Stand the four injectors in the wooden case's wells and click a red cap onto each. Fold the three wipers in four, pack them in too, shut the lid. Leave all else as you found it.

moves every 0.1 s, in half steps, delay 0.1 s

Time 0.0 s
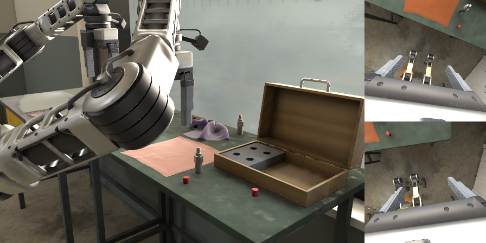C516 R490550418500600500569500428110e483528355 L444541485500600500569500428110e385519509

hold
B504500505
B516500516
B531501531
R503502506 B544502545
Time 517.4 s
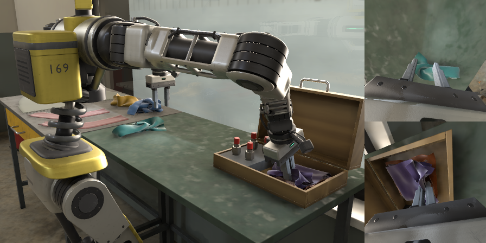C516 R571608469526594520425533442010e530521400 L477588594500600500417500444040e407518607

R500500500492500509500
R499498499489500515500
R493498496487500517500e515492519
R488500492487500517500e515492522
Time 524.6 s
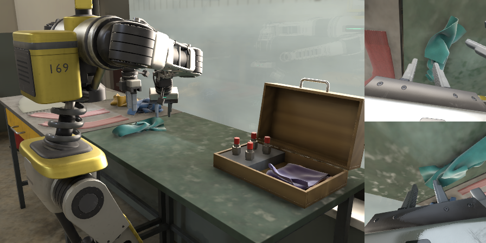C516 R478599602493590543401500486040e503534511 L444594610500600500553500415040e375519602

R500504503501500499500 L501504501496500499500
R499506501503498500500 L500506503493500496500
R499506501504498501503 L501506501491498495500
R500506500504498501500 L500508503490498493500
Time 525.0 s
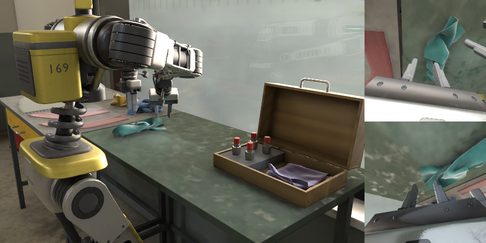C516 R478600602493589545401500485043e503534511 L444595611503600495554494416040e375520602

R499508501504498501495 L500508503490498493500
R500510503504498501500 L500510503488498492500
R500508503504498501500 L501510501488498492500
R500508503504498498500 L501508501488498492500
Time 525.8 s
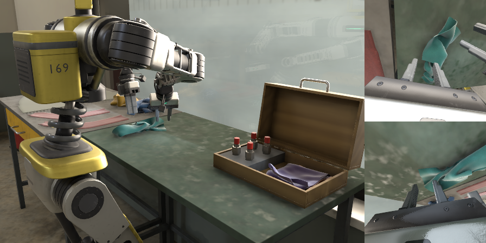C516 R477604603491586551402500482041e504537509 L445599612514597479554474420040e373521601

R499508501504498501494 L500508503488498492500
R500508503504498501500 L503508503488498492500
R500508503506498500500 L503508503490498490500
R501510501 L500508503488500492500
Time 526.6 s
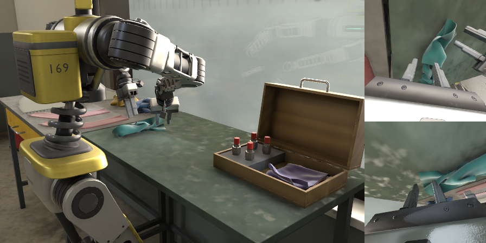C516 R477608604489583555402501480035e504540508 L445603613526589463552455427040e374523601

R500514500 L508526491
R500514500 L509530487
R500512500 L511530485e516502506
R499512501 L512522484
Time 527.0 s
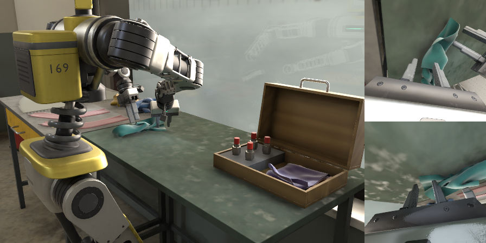C516 R477611604489583555402501480035e503542508 L447609610527588462552453428040e377525602

R500510500 L512510484500500500500
R499508499 L509506484
L508502488
R500502500 L505500494
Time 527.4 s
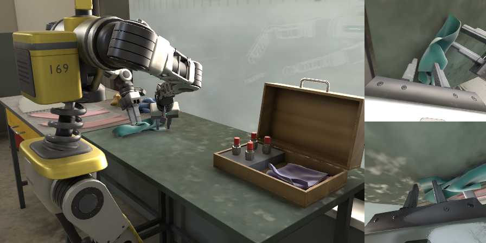C516 R477613604489583554402501480035e502543508 L450611607527588462552453428040e378525603

hold
hold
hold
L497502503500500500492
L495504506500500500484
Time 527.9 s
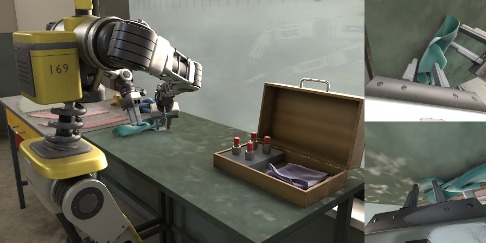C516 R477613604489583555402501480035e502543508 L450611607527588462552453428026e378525603

L495504506
L496504507500500500490
L496504507500500500490
L495502506500500500495
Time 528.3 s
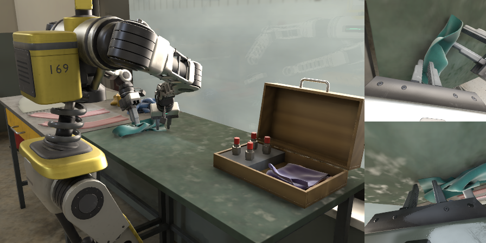C516 R477613604489583555402501480035e502543508 L449612609527588462552453428014e378525603

L495502506
L496502507500500500495
L497502506
L497502503
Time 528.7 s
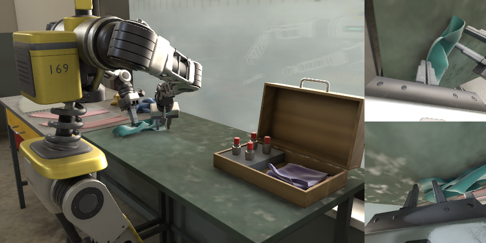C516 R477613604489583555402501480035e502543508 L448612610527588462552453428002e378525603

hold
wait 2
R500502500
R500504503
R497504503501500501492
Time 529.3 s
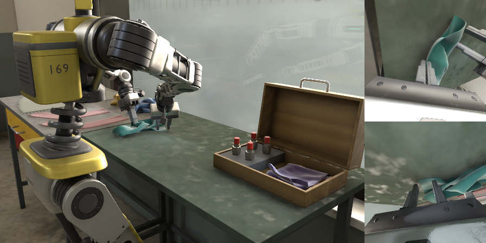C516 R477613604489583554402501480035e501544508 L447612610527588462552453428002e378526603

R494500500
R493500499500500500484
R493500499
R491500497500500500476
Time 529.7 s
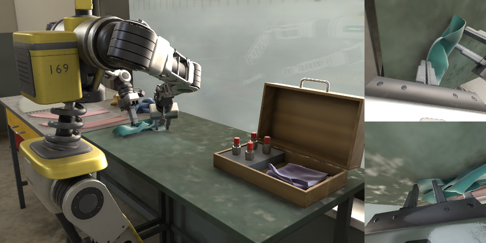C516 R476613604489583555402500479023e501544508 L447612610527588462552453428002e378526603

R491500497
R493502499
R496504502
R497506503500500500495
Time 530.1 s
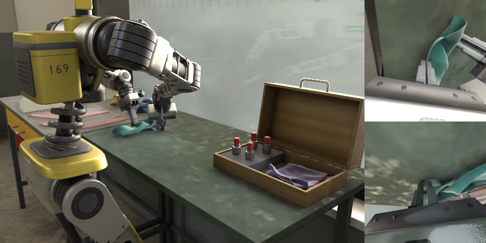C516 R474614604489583555402500480011e501544509 L447612610527588462552453428002e378526603

R494506500500500500495
R493506499
hold
hold
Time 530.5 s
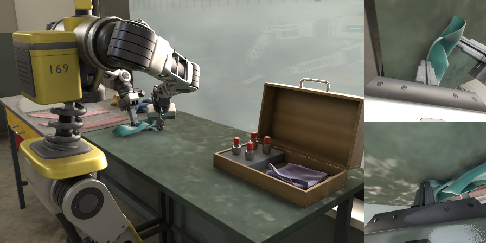C516 R474614604489582556402501480003e500544509 L447612610527588462552453428002e378526603

hold
R500500500500500500500
hold
hold
hold
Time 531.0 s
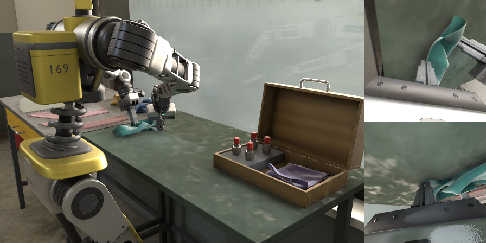C516 R474614604489582556402501480004e500544509 L447612610527588462552453428002e378526603

R500502500500500500504
hold
R500500500500500500495
hold
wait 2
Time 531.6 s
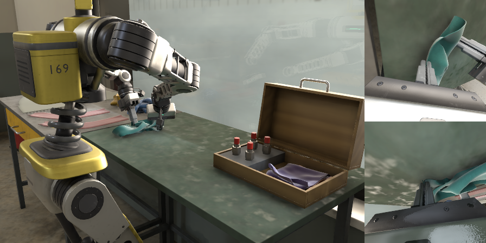C516 R474614604489582556402501480002e500544509 L447612610527588462552453428002e378526603

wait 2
R501496496497500500500 L501490501503502500500
R504486490494498500500 L501478501507506501500
R509472487494496500500 L501466501511512502500
R513462483496494499500 L501458501513514504500
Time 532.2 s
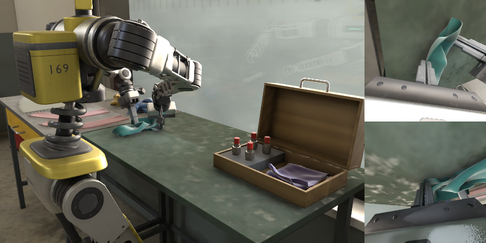C516 R475610602488584553402500478002e503542508 L448608610525590465549457424002e377524602

R515454478493494499500 L503450503516516504500
R518450478493494499500 L506448503519518504500
R520450478493492499500 L510448501517520502500
R522450477493492496500 L511452500516520504500
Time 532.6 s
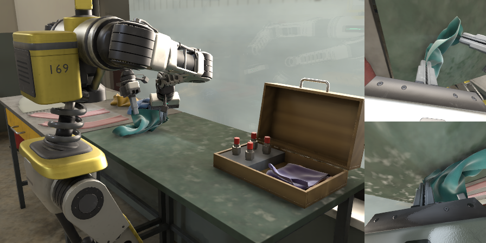C516 R478600597487586549404500473002e512535506 L449597611519595474538469413002e375521602

R525450476494492495500 L514456497514522502500
R526452478498492493500 L517460494514522499500
R530452479498492493500 L520462494514522499500
R530452479497492492500 L520462494514522502500
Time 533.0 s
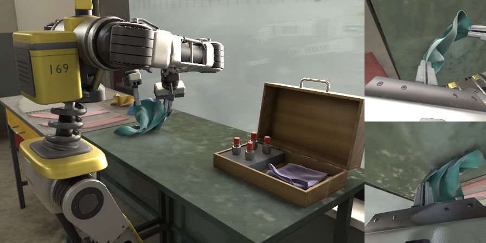C516 R484589592488588546405504468002e519527502 L452588610515597482524479405002e376519602

R530452479497490492500 L520464494514522502500
R530452479498490493500 L520464494513524501500
R530454479498492493500 L521462495513524501500
R530454479498492490500 L521464495514522499500
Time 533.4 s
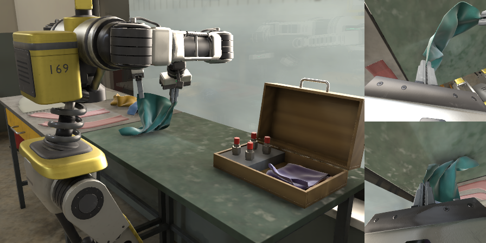C516 R491578588490589544408509461002e524520498 L457579608511599490507489401002e379517604

R532454478498490490500 L521464495514522499500
R533456479498490493500 L518464495514522502500e519482504
R536458479498492493500 L521462495516522501500e517480505
R537460477497492492500 L524462495514522499500
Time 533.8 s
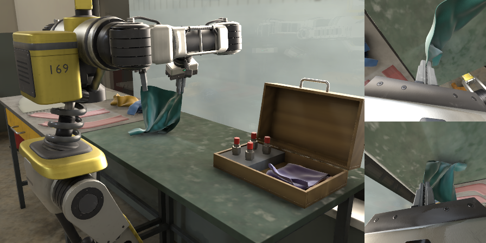C516 R498569583493590542412514455002e529514493 L461571607510599500490501400002e383514605

R539462476498492490500 L527464492513522501500
R542466476500494492500 L532466492513522501500
R544468476500496492500 L539466493514524499500
R546468477500496492500 L544466494513524498500
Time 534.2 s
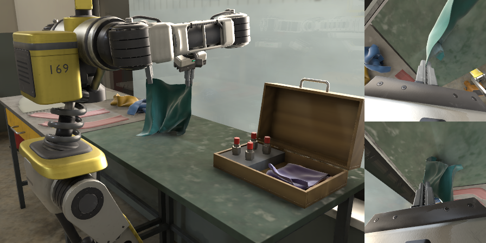C516 R507561577497591541415520451002e533509487 L468563606511599508473511404002e390511606

R546470477500496492500 L548466493513522498500
R547472476498496490500 L553468489511524497500
R549472474498496490500 L559468489511524497500
R551474474500496492500 L561470491511524497500
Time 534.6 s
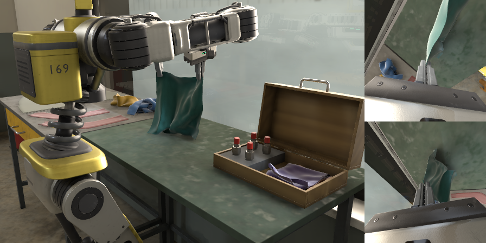C516 R517554572502591541418525448002e537506480 L480556604515598514457520412002e400508607

R551474474500496492500 L563470488510524495500e552478497
R549474474498496490500 L565468489510524495500
R549474474498496490500 L565468489511524497500
R550474475500496492500 L565470489511524497500
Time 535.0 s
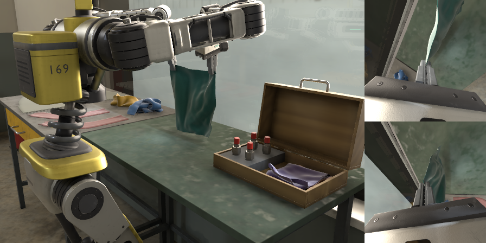C516 R530548565508591540422531445002e539503473 L495549601521596519440528425002e412504606

R550474475500496492500 L565470489511524497500
R550474475500498492500 L562470489510524495500
R542476479500498492500 L553474489510520495500
R535482483498498493500 L545478493508516497500
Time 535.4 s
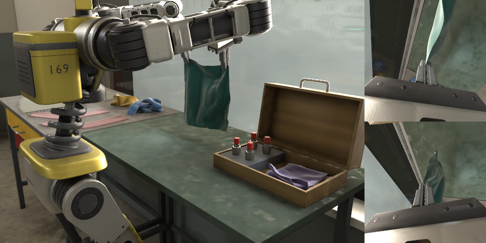C516 R539543561512591541425535444002e541501467 L507543598526594522431534436002e423501603

R526486486500498494500 L535484494506512497500
R519490491500498497500 L524488495504510498500
R510494495 L511494497
L503498500501502499500
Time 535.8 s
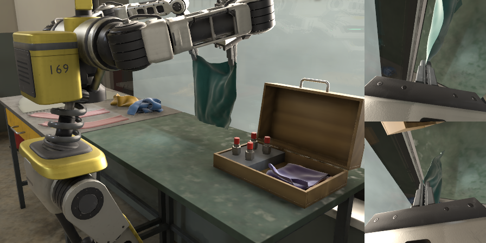C516 R543541558514591540427536443002e542500465 L513540597529593523427537443002e427500601

hold
L500500500
hold
hold
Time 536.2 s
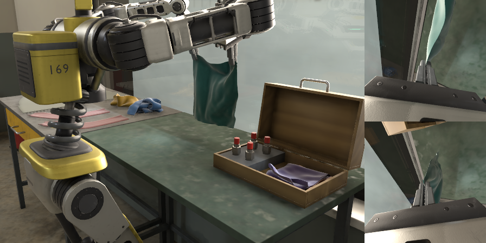C516 R543541558514591540427536443002e542500465 L513540597529593523427537443002e427500601

hold
hold
hold
hold
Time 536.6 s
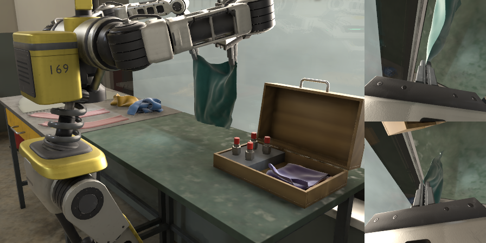C516 R543541558514591540427536443002e542500465 L513540597529593523427537443002e427500601

hold
hold
hold
hold
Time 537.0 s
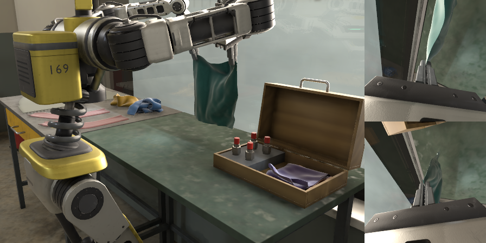C516 R543541558514591540427536443002e542500465 L513541597529593523427537443002e427500601

hold
hold
hold
hold
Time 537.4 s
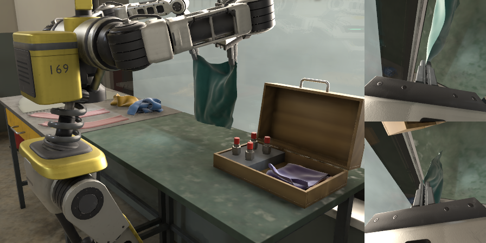C516 R543541558514591540427536443002e542500465 L513540597529593523427537443002e427500601

R500502500 L500502500
R503510497 L500510503
R507520495500500497500e503502494 L500520503
R510530493498500496500e504506490 L499532504
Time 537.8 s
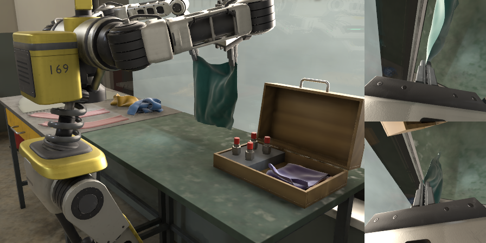C516 R544543558514590540427537443002e542501464 L513543598529593523427537443002e427501602

R508538488498502496500e505510488 L496542504
R499544483 L487546496
R488546478 L480546487
R479546475 L474546481e479512508
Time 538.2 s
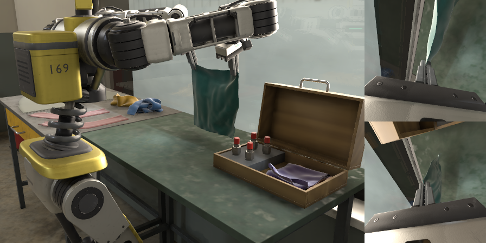C516 R543552554516590539427538443002e543504461 L510552597529593523427537443002e424505603

R472544474 L469546477
R471542473 L468542476
R469542471 L466542474499500501500
R469544471499500501500 L468542473
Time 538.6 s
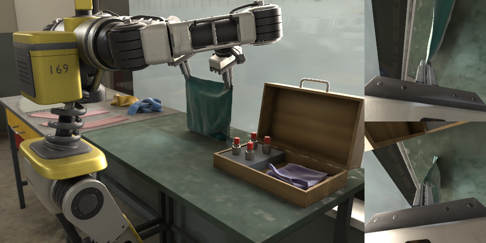C516 R536563548516590539427538443002e545508457 L502563591529593523427537443002e420508605

R468542473497500503500 L468542473497500503500
R468542473 L468542473
R468542473499498501500 L468542473
R469540471497498503500 L469540471499500501500
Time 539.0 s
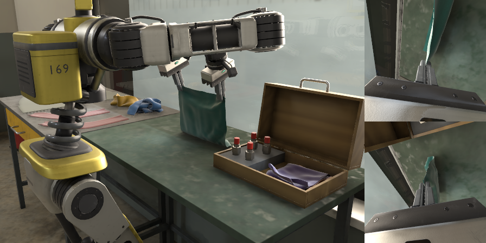C516 R530571543515591538427536443002e545512454 L496571586528593522427536442002e416512606

R468542470 L468540470499500504500
R466542472499500501500 L466542472499500504500
R468542473499500501500e501514496 L466542472497500503500e490512502
R468540473497500503500 L468540473
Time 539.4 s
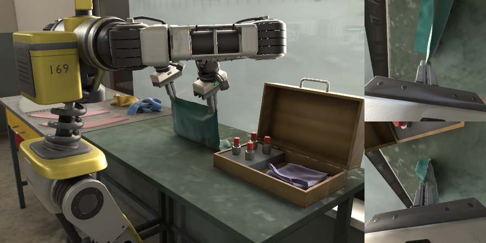C516 R523580536513592537426534442002e546515452 L489580580526594521426533442002e414516606

R468540470 L468540473499500501500
R468542470499500501500 L468542470497500503500
R468542473499500501500 L468540470
R466540472497500503500 L465538470497500503500
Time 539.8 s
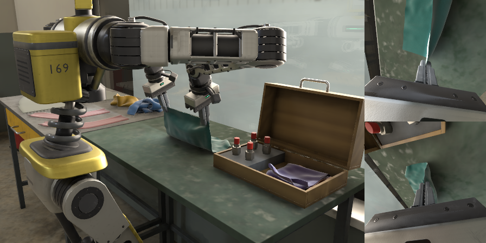C516 R515590530512593536425532441002e546521451 L481590573525595519425531441002e413520607

R466536469496500504500 L463538469496500504500
R463536466495500506500 L465536467496500507500
R462534465493500507500 L463534466495500509500
R462532465492500509500e499516499 L462532465492502509500
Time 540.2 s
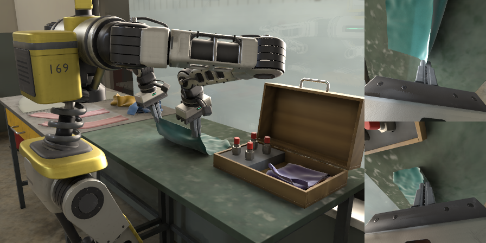C516 R506598522507595532424526440002e545526450 L473598565520597516424525440002e413525606

R462532465492500509500e499514499 L460532463492502509500e501514499
R461532466495500509500e497520497 L460532463495500509500
R460532463495500509500 L460530463495500509500
R460528463492500509500 L460528463492500509500
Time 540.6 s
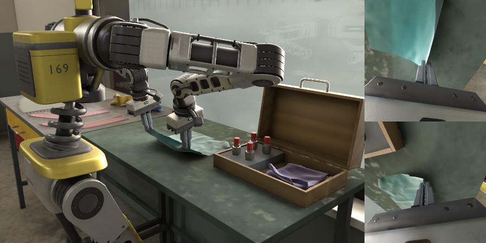C516 R498605514501596527422518440002e545530449 L464605557513598511422517439002e413529606

R460526463492500509500 L459526462492500509500
R459522462492498509500 L459522462492500509500
R457520461493500510500 L459518462492500509500
R456516459493500510500 L455516461493500510500
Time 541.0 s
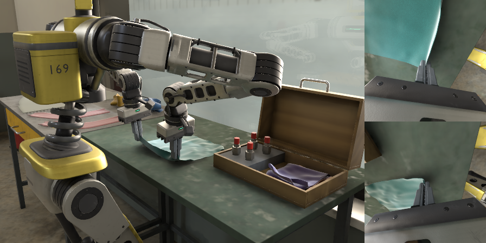C516 R490609507495597523422510439002e544535448 L456609550508600506422510438002e413534605

R456514459492500509500e496516499 L455514461493500510500
R462512465493500507500e496514502 L462512465493500507500
R469510471495500506500e496514499 L471510470495500506500
R477506478495500506500 L477506478495500506500
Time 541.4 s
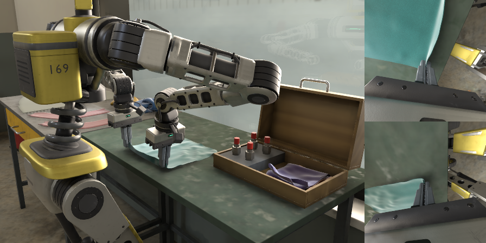C516 R481612500489598518421503438002e543539447 L447612542502600501421502438002e413538603

R482504484 L484504485
L491504492
L497502497500500503500
R500500500
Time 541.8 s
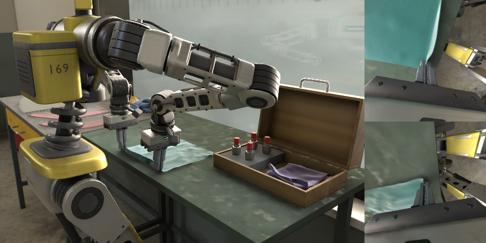C516 R479612497488598517421501438002e542540447 L445612540500600500421500438002e414539603

L501498501500500500500
hold
L500500500
hold
R501498501497500503500 L501498501499500501500
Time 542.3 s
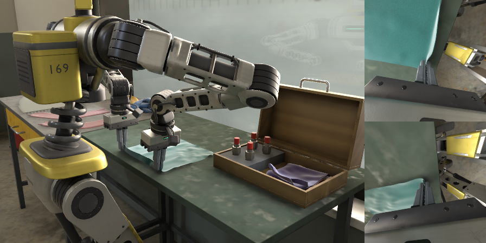C516 R479612497488598517421501438002e542540447 L445612540500600500421500438002e414539603

R503496503496500504500 L503494503497500503500
R506492505495500506500 L506492505495500506500
R507490507496500507500 L507490507493500507500
R509488508495500509500 L509486508493500510500e506478505
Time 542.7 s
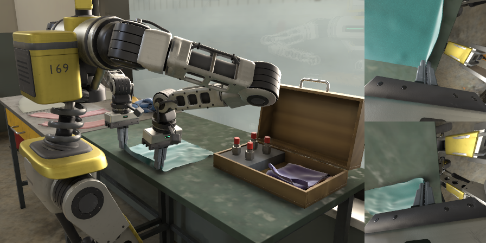C516 R480611498484598514421496438002e543538447 L446611541497600497422496438002e413537604

R509484508492500509500 L510482510493500510500e506476505
R512482511492500509500 L515480511492500509500e502476507
R513480512495500509500 L513478512493500507500
R516478512495500509500 L516476515493500507500
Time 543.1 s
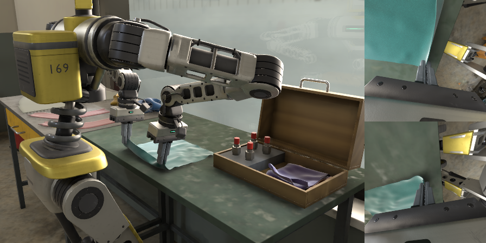C516 R482607500478597509422488439002e544533447 L448607543490599492422487439002e414532605

R516476515493500507500 L519476515493500507500
R518476516493500507500 L519474515493500507500
R518476516493500507500 L518474516495500509500
R519476515493500507500 L519474518496500507500
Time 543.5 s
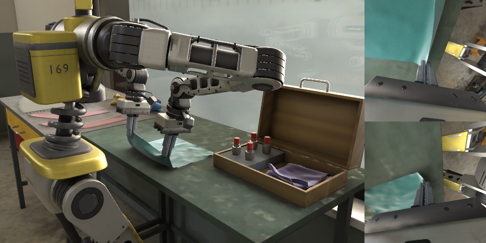C516 R486602504472596505423481440002e545529447 L452601547484598487423480439002e414528606

R518476516495500506500 L518476516495500506500
R520476516496500504500 L520476516496500504500
R520478516496500504500 L521478519497500506500
R520480516e500484508 L522478518
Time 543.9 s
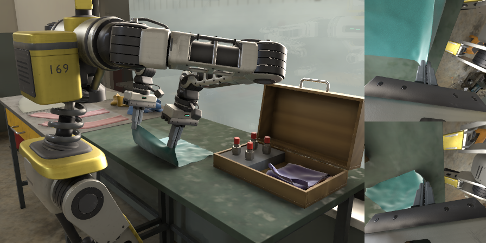C516 R490597507468595501424475440002e545526448 L457596550480597484424474440002e415525606

R521480519497500503500e503482506 L522478518497500503500
R521478519497500503500 L521478519497500503500
R521480519497500503500 L522480520497500503500
R521486519497500503500 L522486520497500503500
